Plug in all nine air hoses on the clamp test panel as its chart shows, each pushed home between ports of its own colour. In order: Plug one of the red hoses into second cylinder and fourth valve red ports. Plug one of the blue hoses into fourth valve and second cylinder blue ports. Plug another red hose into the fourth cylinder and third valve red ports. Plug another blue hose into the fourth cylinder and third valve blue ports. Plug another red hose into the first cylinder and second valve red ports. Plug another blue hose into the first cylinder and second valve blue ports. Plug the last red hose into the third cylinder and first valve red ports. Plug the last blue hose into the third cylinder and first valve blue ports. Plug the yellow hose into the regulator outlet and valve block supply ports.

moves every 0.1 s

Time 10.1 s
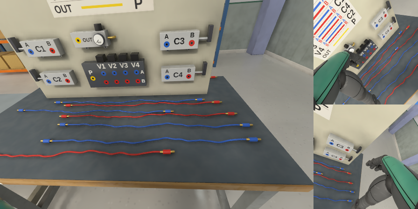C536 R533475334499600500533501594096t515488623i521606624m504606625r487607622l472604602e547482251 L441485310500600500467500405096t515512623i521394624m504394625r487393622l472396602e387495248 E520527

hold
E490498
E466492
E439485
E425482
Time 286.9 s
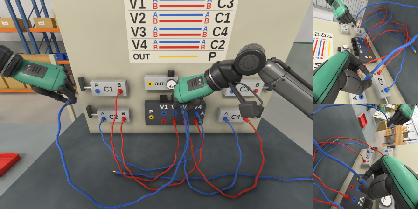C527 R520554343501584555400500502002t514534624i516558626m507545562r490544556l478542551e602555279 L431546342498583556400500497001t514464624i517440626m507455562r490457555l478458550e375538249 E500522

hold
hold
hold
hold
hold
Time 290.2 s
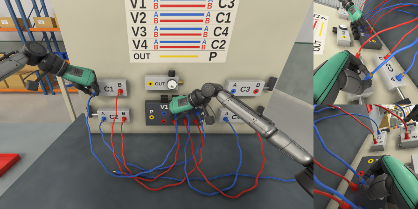C527 R521585380501584554400500502002t515534624i516558626m507545562r490543555l478543550e586564288 L431556380499583555400500498002t514464624i517441625m507455562r490457555l478458550e395539279 E500522

R502498506495496501500 L500499507
hold
hold
hold
hold
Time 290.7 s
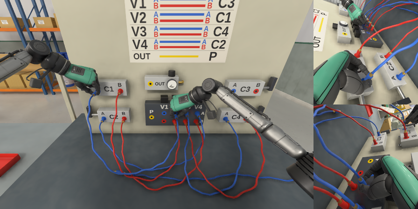C527 R521585381498587550400499497002t515534624i516558626m507545562r490543555l478543550e583562289 L431556382497585553400500495002t514464624i517441625m507455562r490457555l478458550e397538280 E500522

Lt504483494
hold
L500500500
hold
hold
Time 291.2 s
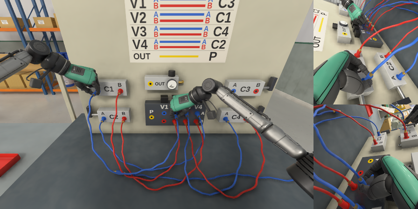C527 R521585381498587550400499497002t515534624i516558626m507545562r490543555l478543550e583562289 L431556382497585553400500495002t515464624i517441625m507455562r490457555l478458550e397538280 E500522

hold
hold
R499499501
R499499503 L500500501
R500499504 L500500503
R500499505 L500500505
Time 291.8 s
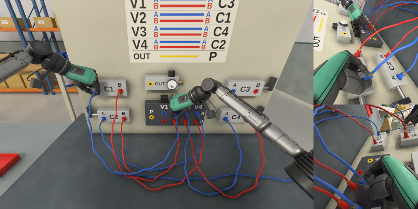C527 R521585383498587550400499497002t515534624i516558626m507545562r490543555l478543550e582562290 L431556383497585553400500495002t515464624i517441625m507455562r490457555l478458550e397538281 E500522

R500499505 L501499505
Lt502481493i502518493
Lt501477491i503522491
Lt501474489i503525488
Lt502470487i506528486
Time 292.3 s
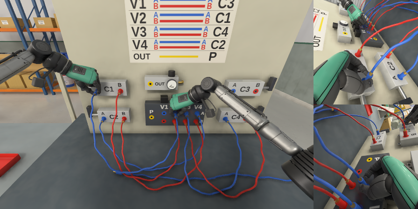C527 R521585384498587550400499497002t515534624i516558626m507545562r490543555l478543550e580561291 L432556384497585553400500495001t517464624i516441625m507455562r490457555l478458550e399538282 E500522

Lt502467485i506531484
Lt502464482i506534481
R500501502
hold
hold
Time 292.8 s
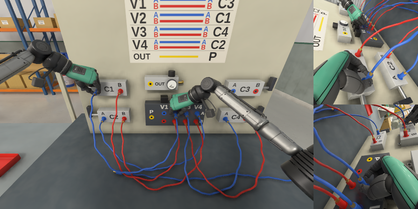C527 R521585384498587550400499497002t515534624i516558626m507545562r490543555l478543550e580561291 L432556384497585553400500495001t516464624i516441625m507455562r490457555l478458550e399538282 E500522

hold
L499501498
L499501494
Rt502520492i504480492m500500501r500500501l501499501 L499500494t503468484i506532483
R500500501t502524491i505477490 Lt503475490i504525489m500500499
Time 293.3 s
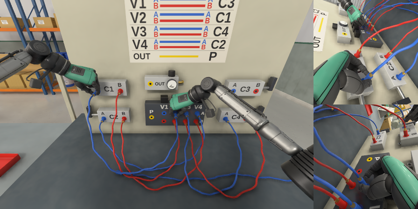C527 R521585384498587550400499497002t516534624i517558626m507545562r490543555l478542550e580561291 L431556382497584553400500495001t513464624i516441625m507455562r490457555l478458550e396538280 E500522

Rt502528488i504473487 Lt503483494i503517493
Rt501524491i502476490 Lt503484494
Rt502527489i505473488 Li502517493
Rt502530486i505470485 Lt504483494m500500501
Rt503533484i505467482
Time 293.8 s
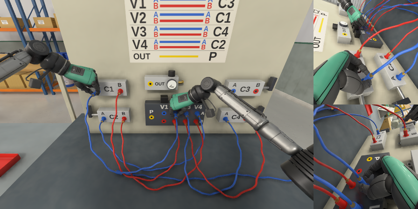C527 R521585384498587550400499497002t516535624i517558626m507545563r490543556l478542551e580561291 L431556382497585553400500495001t513464624i518441625m507455561r490457555l478458550e396538280 E500522

Rt504536481i507464479 L500500500
hold
L499501501
L498501502
L499500504
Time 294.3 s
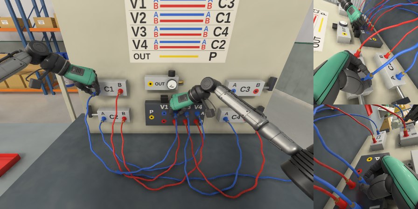C527 R521585384498587550400499497001t516536624i516558626m507545563r490543556l478542551e580561291 L431556382497585553400500495001t513464624i518441625m507455562r490457555l478458550e397538280 E500522

L500500505
L501500506
hold
L500499502t505483494i501516494
hold
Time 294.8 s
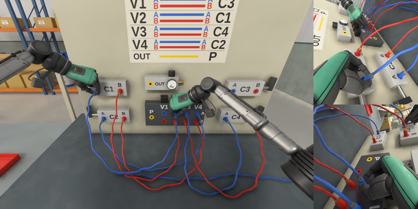C527 R521585384498587550400499497001t516536624i516558626m507545563r490543556l478542551e580561291 L431556384497585553400500495001t514465624i518441625m507455562r490457555l478458550e399538282 E500522

Rt503535482
Rt502527488i506471485m499500499r500500499 Lt504479492i502520492
Rt501522491i505476489l500501499 Lt505477491i503522491
R500500502t502527488i506471485 L499500502499499500500t505472488i505527488
R501501505499499500500t501524490i505474488 L499500504496498500500t506469485i506530485
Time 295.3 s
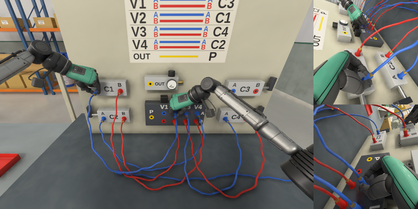C527 R521585384498587550400499497001t516535624i516558626m506545562r490543555l478542550e580561291 L431556384497585553400500495001t514464624i516441625m507455562r490457555l478458550e399538282 E500522

R502501507498498500500t502528488i506471486m500500501 L500500506495498500500t507466483i507533482
R502501508t502531486i507468483l500499501 L500500507t507464482i507534481
R501501508t502534483i507464480 L499501507499499500500t507465482
Rt503536482i508463479
hold
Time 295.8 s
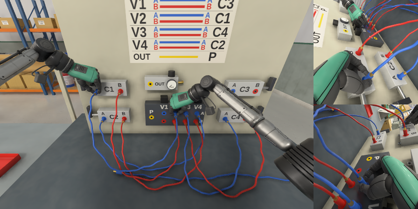C527 R521585386497588548400499495001t516535624i516558626m506545563r490543555l478542551e577559293 L431556386496587549400500493001t515464624i516441625m507455562r490457555l478458550e403536286 E500522

hold
R500502503t502529487i506469485 Lt505471487i506528486
R501502501t500512496i502488496 L499502502t502488496i502511496
Rt500499500i500501500 Lt500501500i500499500
Lt500501500i500499500
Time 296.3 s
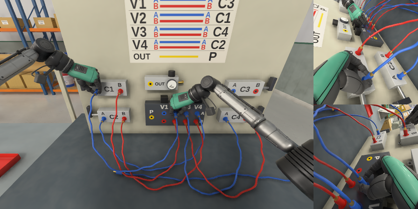C527 R522585386497588548400499496003t516534624i516560626m506545563r490543555l478542551e578560292 L431556386496587549400500493003t515465624i516439625m507455562r490457555l478458550e402536285 E500522

Rt500498500i500501500 Lt500502500i500499500
R500501500t500498500i500501500 L499500500t500502500i500499500
R500502495502502500500t500495500i500505499m500500501r500499501l500500501 L500502495502502500500t500506500i499496500m500500501r500501501l500500501
R500503490505503500500t500494500i499506499m500498504r500498504l501499504 L500503489505504500500i499496500m500501505r500502504l500502504
R500503486506503500500t500497500i499504499m500497505r500497505l500499503 L500504485506505500500m500503506r501503505l501503504
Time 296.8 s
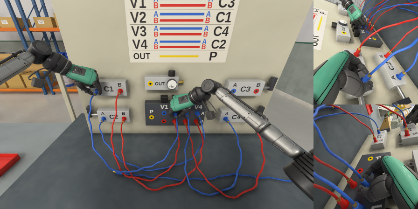C527 R522586383498585552400499498011t516528624i516565625m506544565r490542558l478541553e581562290 L431557383498585553400500496011t515471624i515434626m507456565r490458558l478459553e399538282 E500522

R500502485506502500500i499501500m500500505r500498506l501498505e521508488 L501502485505505500500i500501500m499501504r500502506l501501504e482505485
R500501490m500500504l500500503 L501502491503503500500i500501500m499502504l501500502
R500501497l500501503 Lm500501504l500500502
Rt499501500m500500502r500500502l500500502 Li500501500r500500502
R500500501500500500500m500500502r500500502 Lr500500502l500500502
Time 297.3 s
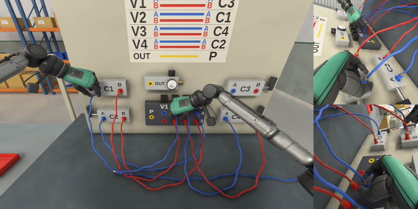C527 R522586380499583556400499500011t515529624i515566626m506543570r490540563l478540558e587564286 L432558380500583556400500500010t515471624i515435626m507458571r490460563l478460556e394539278 E500522

Rm500500502r500500502 Lm500499502r500500502
R500499499m500500502r500500502l501500501 Lr500500502l500500502
Rm500500502l501500501 L500498499
Rm500500502 Lm499499501r500500501
Rl500499501 Lm499499501l501500501
Rm500501501
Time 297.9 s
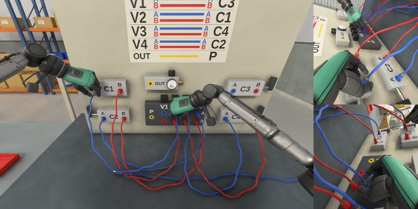C527 R522586380499583556400499500010t515529624i515565626m506543573r490540566l479539560e587564286 L432557380500583556400500500010t515471624i515435626m506457573r490460566l478460559e394539278 E500522

Rm500501501
Lm500500501
R500499499t500504500i500494500 L501499499500501500500t500495500i500506500
R500497499 L501498500
R501497499t500504500i501494500 L501498501i501507500
Rt500504500i501494500 Lt500496500i501507500
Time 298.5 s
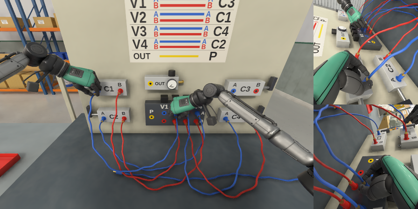C527 R522585380499583556400499500003t515533624i516559626m506544574r490540566l478539560e587564287 L432557380500583556400500501002t515467624i516442626m506457574r490460566l479460559e394539278 E500522

Rt500504500i501494500 Lt500496500i501507500
Rt500504500i501494500 Lt500496500i501507499
R499499500t500504500i500499499 L500499500t501494498i502509497
Rt500501500i500496499 Lt502478492i504524490m500500497r500500498l500500498
R500499503t502515495i503482493m500500499r500500499l500500499 L500500503t504465483i507536480r500500497
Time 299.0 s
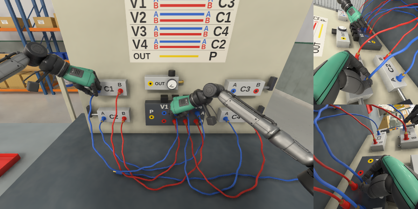C527 R522585380499583556400499500000t515536625i516556626m506544574r490540566l478539560e587564287 L432557380500583556400500501000t515464624i517447626m506457573r490460565l479460558e395539278 E500522

R501500507t503527487i506469485m500500497r500500497l501500497 L499501506t505463481i508539477m500500497l501500497
R502501510t504537480i508461477 L499502510m500500497r500500497
R503503513m500500497r500500497l501501497 L499503513m500500497r500500497l501499498
R504504516t504536481m500500497r500500497l501501497 L499504516t504463481m500500497l500500498
R504504518m500500497 L499505518m500500497r500500497l500500498
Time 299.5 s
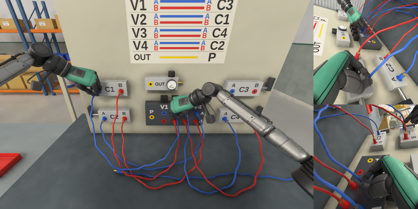C527 R522585383499583555400499499000t516537624i517554626m506544570r490540561l479540555e585564291 L432557384501583556400500501000t517463624i517447626m506457568r490460561l479460555e398539284 E500522

R504505519t504536481m500500497r500500497l500500498 L498506518
Rm500500497r500500497l500500498 Li508539476m500500497r500499497l500499498
L499507515
R504505517502501500500m500500497r500501498l500501498 Lm501500497r500499498l500499498
hold
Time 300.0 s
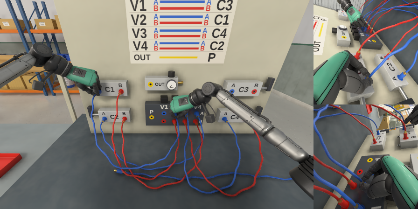C526 R522585384498583555400499499000t516537624i517554626m507544566r491540558l479540553e584563291 L432557385501583556400500501000t517463624i517446626m506457565r490459558l478459552e399539285 E500522

hold
R504506518i507462477m500501498r499501499l500501499 Lm500499499r500499499l500499499
R504507519
R503507519
R503506519r500502499 Lm500499500r499499499
R503505519
R504504519
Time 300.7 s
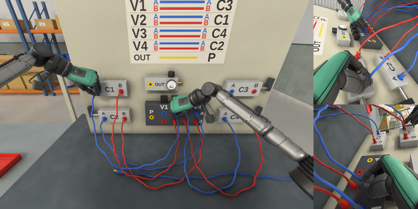C526 R522585384498583556400499499000t516537624i517554626m507545563r490543556l478542551e584564291 L432557385500583556400500501000t517463624i517446626m507455563r490458556l478458551e399539285 E500522

R505505519
R506506518
R505506518
hold
R504506517
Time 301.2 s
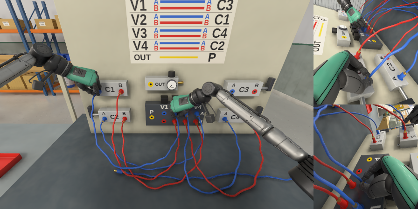C527 R522585385498583556400499499000t516537624i517554626m507545563r490543556l478542551e584563291 L432557385501583556400500501000t517463624i517446626m507455563r490458556l478458551e399539285 E500522

hold
hold
R502504509 L499505508
R501503503 L500503503
R500502499 L500502499
R500501496 L500501496
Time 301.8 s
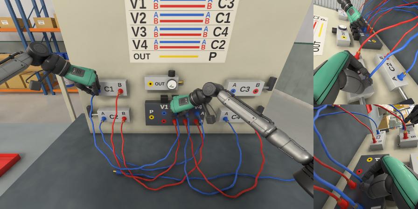C527 R522585382499583556400499500000t515537624i517554626m507545563r490543556l478542551e586564288 L432557382500583556400500501000t516463624i517447626m507455563r490458556l478458551e396539280 E500522

R500501497t505537481
hold
R500500498 L501500498
Ri508461477
hold
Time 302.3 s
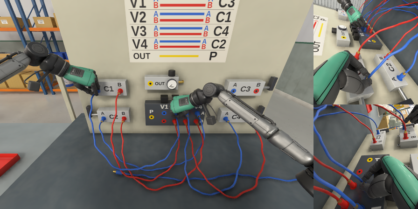C527 R522585381499582557400499500000t515537624i516554626m507545563r490543556l478542551e587564287 L432557381500583556400500500000t515463624i516447626m507455563r490458556l478458551e396539279 E500522

Rt505536482i508463479 Lt505465482i508539477r500499500
R500500499t503527488i505472486m500500502r500499502l500499501 L500500499t504474488i506529485m500501502r500500502l500501501
R500499499t501508496i501494496m500499506r500499504l501497503 L500499499t501493497i501505497m499501506r500502506l501502505
R501495497t500494500i498512500m500497509r500497507l501498507 L500495497t500506500i499491499m499501510l501503506
R502488493t500492500i498512499m500499509r500498508 L500489493t501509501i499489499m500501509r500502507l501502506
R505477487500501500500t500490500i499511499m500499504l500500504 L500479488500498500500t501509501i499489499m500500505l500501504
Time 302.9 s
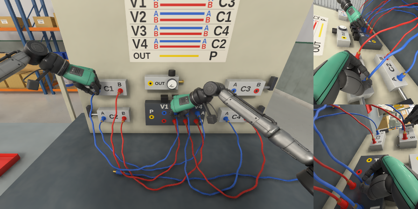C527 R522583380499583556400499500003t515534624i515561625m507543572r490540563l479539557e587563286 L432555380500583556400500501003t515467624i516440625m506456572r490460562l479461557e395538278 E500522

R510470482500503500500t500495501i499504500m500500502r500500502l500500502 L499474484500495500500t500505500i499493500m500500502r500500504l500500502
R520470475500509500500t500499500m500501501r500500501 L495476478501490500500t500501500i500498500l500500502e480491479
R530475470500514500500l500500501 L492484472501486500500i500501501
R538483467501517499500i500499500e540492470 L490496467501483500500
R541488465501517499500 L490505465501483501500
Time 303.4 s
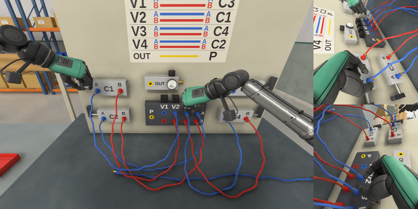C527 R535570367510582557402499518011t515529624i515566626m507544574r490540566l479539559e602560277 L429546368488582556402500480011t515472624i515435626m506456574r490460566l478461560e385536267 E500522

R542490465500517500500 L490508464501483501500
R541490465500518500500 L490507464501483500500
R540487465500518499500 L489504465500483500500
R538484465500517499500 L489502464500483500500
R538481465500517499500 L489500464501483500500
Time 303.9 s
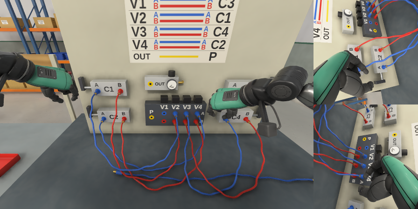C527 R554564350526581553411500545011t515529624i515565625m507544574r490540566l479539559e619554258 L423549351472581552411499454011t515471624i515435626m506456574r490460566l478461560e374538247 E500522

R539481466500518499500 L488501464501483500500
R541481467500518499500 L488502465500483501500
R541482469500518499500 L488504466500483501500
R537485471500516499500 L490504469500485500500
R531489473500514500500 L493504472500487500500
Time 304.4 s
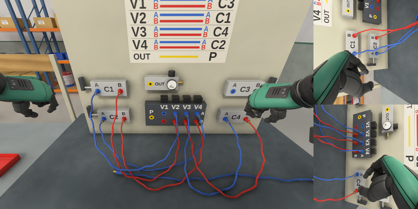C527 R577554331544579542431500572011t515529624i515565625m507544574r490540566l479539559e627541236 L416551330456580542431500427011t515471624i515435626m506456574r490460566l478461560e371539231 E500522

R521493477500511500500 L496503479500490501500
R512496482500507500500 L498502485500493501500
R505498491500504500500 L499501493499496500500
R501500497
hold
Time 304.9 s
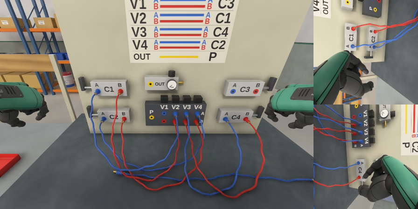C527 R584552323548579537440499580011t515529624i515565625m507544574r490540566l479539559e628535224 L414552323451579536440500420011t515471624i515435626m506456574r490460566l478461560e371539227 E500522

hold
hold
R500499500
E491501
E468504
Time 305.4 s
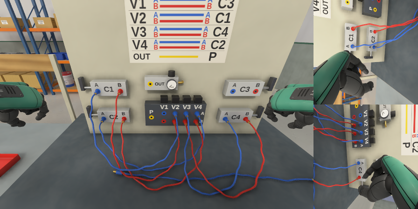C527 R583552324548579537440499580011t515529624i515565625m507544574r490540566l479539559e628535226 L414552323451580536440500420011t515471624i515435626m506456574r490460566l478461560e371539226 E500522

E435508
E402512
E379514
E373515
E384514
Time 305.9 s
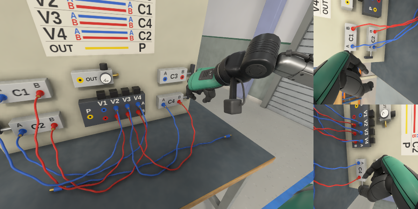C530 R528551352525579555410499543011t515529624i515565625m507544574r490540566l479539559e613534285 L379551272440580509485500401011t515471624i515435626m506456574r490460566l478461560e386538167 E472525

E412511
E448507
hold
hold
hold
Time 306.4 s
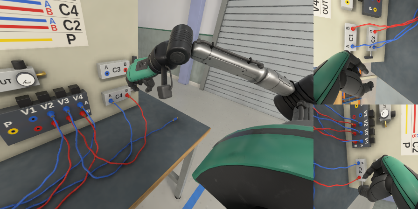C531 R489550355508579560401499513011t515529624i515565625m507544574r490540566l479539559e590533317 L370550234440580491515500401011t515471624i515435626m506456574r490460566l478461560e409537135 E454528

hold
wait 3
B500498501
B499496502
B497493502
B496491503
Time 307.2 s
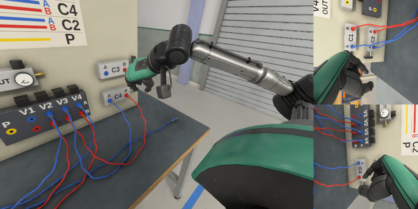C531 R489550355508579560401500513011t515529624i515565625m507544574r490540566l479539559e591533318 L370550234440580491515500401011t515471624i515435626m506456574r490460566l478461560e410537135 E454528

B496488505
B495485506
B494483507
B494481507
B493478508
